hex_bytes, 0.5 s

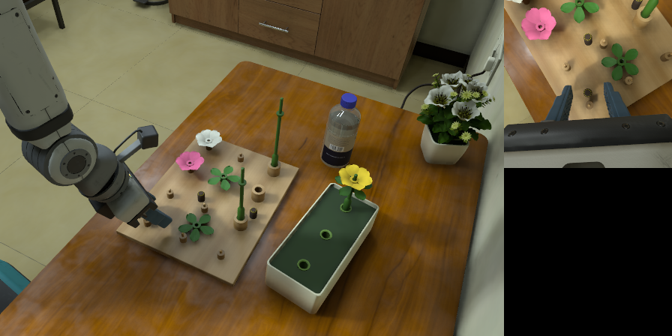R -136 595 471, 39 87 30, 60 0 -80, 45. Camera 631, 3 72 69, 100 -4 0

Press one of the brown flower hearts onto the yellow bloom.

7EA80082E800800800CE8
